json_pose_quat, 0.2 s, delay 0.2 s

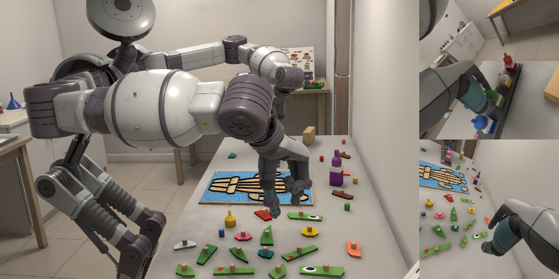R 742 -675 193, 0 0 -100, 62 78 0, 25, tips 21 26 154, 23 89 155, 9 54 93. L 670 198 103, -1 0 -100, 73 -68 -1, 12, tips 23 -36 153, 24 -81 155, 9 -55 78. Base. Camera 766 -1417 557, -21 93 -29, 98 20 -8
{"right": {"position": [0.742, -0.675, 0.193], "rotation": [0.000, 0.330, 0.944, 0.002], "gripper": 0.025, "thumb": [0.021, 0.026, 0.154], "index": [0.023, 0.089, 0.155], "middle": [0.009, 0.054, 0.093]}, "left": {"position": [0.670, 0.198, 0.103], "rotation": [0.005, -0.917, -0.398, 0.006], "gripper": 0.012, "thumb": [0.023, -0.036, 0.153], "index": [0.024, -0.081, 0.155], "middle": [0.009, -0.055, 0.078]}, "base": [0.000, 0.000, 0.000]}

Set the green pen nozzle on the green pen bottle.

{"right": {"position": [0.743, -0.675, 0.193], "thumb": [0.021, 0.026, 0.153]}, "left": {"position": [0.670, 0.200, 0.103], "rotation": [0.001, -0.851, -0.526, 0.001], "gripper": 0.016, "thumb": [0.023, -0.033, 0.153], "index": [0.024, -0.085, 0.155], "middle": [0.009, -0.056, 0.078]}}
